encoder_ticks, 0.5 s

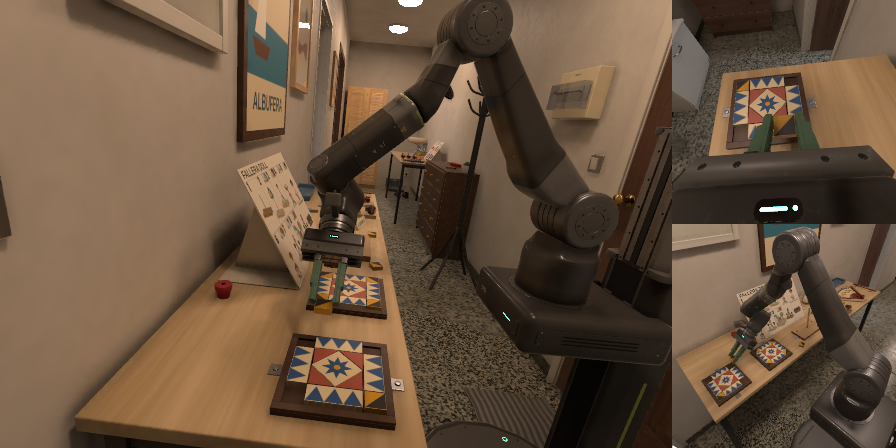R joints -6 49 82 63 58 60, 566 198 97, 6 77 -64, 100 -7 1, 29. Torso joints 509. Camera 560 724 389, 0 -96 -29, -100 -3 9
1975,2606,2984,2769,2706,2728,29,509

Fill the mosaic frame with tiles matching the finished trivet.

1959,2696,2910,2773,2707,2713,0,509
